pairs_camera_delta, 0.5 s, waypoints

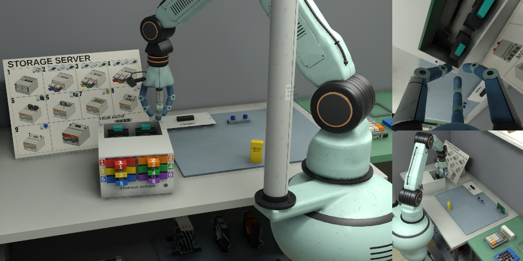R -112 -52 1535, -4 90 44, -17 -44 88, 25, tips 0 -21 147, 17 10 147, -17 10 147. Base. Camera 763, 2 -90 -43

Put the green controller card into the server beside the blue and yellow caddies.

position x=+140 y=-36 z=+117 rotation rx=-0.4 ry=-1.3 rz=-1.0 grip=-7 thumb thumb_x=+0 thumb_y=+4 thumb_z=-1 index index_x=-3 index_y=-1 index_z=+0 middle middle_x=+2 middle_y=-1 middle_z=+0
